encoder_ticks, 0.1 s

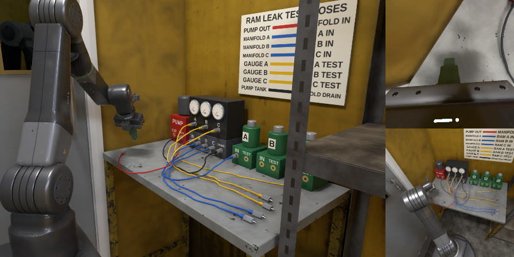R joints -48 28 95 -6 25 14, 486 368 66, 38 37 -85, 63 -77 -5, 0. Torso joints 325. Base. Camera -31 -711 376, 59 77 -23, 79 -61 0
1497,2369,3125,1980,2334,2213,0,325,0,0,2048

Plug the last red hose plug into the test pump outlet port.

1484,2338,3188,1999,2302,2158,22,325,0,0,2048
